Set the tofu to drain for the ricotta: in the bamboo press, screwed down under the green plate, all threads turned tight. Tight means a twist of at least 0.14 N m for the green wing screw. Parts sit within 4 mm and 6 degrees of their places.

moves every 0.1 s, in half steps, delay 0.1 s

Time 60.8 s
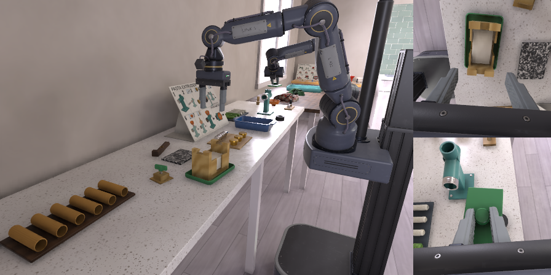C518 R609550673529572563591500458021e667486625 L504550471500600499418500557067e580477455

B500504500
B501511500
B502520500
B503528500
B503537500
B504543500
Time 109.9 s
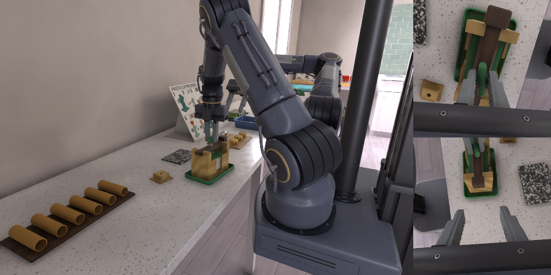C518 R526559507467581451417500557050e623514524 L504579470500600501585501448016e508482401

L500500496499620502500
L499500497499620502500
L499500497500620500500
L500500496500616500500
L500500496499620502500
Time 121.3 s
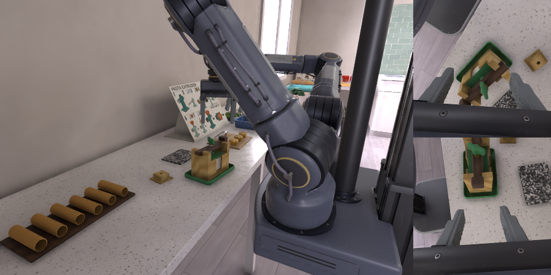C518 R526559507467581451417500556050e623515524 L508555447499600501400499497080e494481372

hold
hold
hold
hold
hold
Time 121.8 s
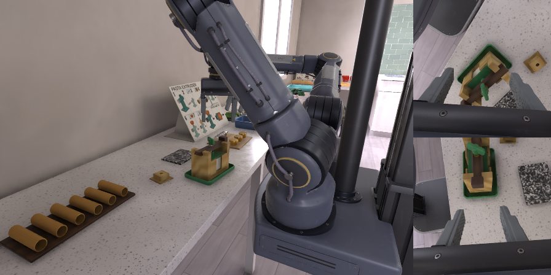C518 R526559507467581451417500556050e623515524 L508554446499600501400499497080e495480370

hold
hold
hold
hold
hold
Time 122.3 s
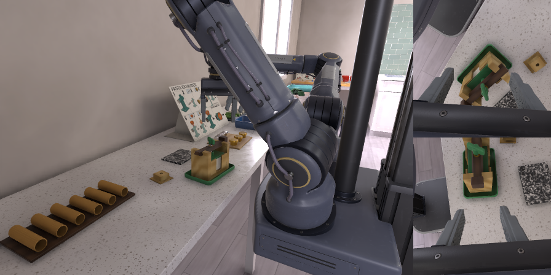C518 R526559507467581451417500556050e623515524 L508554446499600501400499497080e495480370

done
